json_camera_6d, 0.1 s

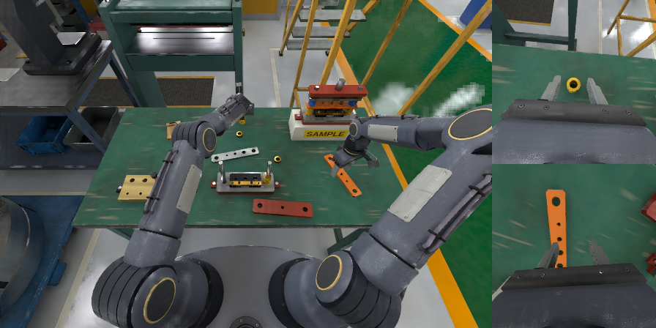R 373 24 815, 3 60 80, -88 39 -27, 60. L -21 -251 996, 0 -14 99, 100 0 0, 52. Base. Head 0 56. Camera 764, 0 -56 -83
{"right": {"position": [0.373, 0.024, 0.815], "rotation": [0.468, 0.696, -0.544, -0.883, 0.387, -0.265], "gripper": 0.060}, "left": {"position": [-0.021, -0.251, 0.996], "rotation": [-0.002, -0.990, -0.139, 1.000, -0.002, 0.000], "gripper": 0.052}, "base": [0.000, 0.000, 0.000], "head": [0.000, 0.979]}

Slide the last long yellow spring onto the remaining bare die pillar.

{"right": {"position": [0.404, 0.015, 0.835], "rotation": [0.381, 0.764, -0.521, -0.924, 0.315, -0.215], "gripper": 0.060}, "left": {"position": [-0.020, -0.252, 0.995], "rotation": [-0.002, -0.990, -0.144, 1.000, -0.002, -0.001], "gripper": 0.052}, "base": [0.000, 0.000, 0.000], "head": [-0.001, 0.979]}
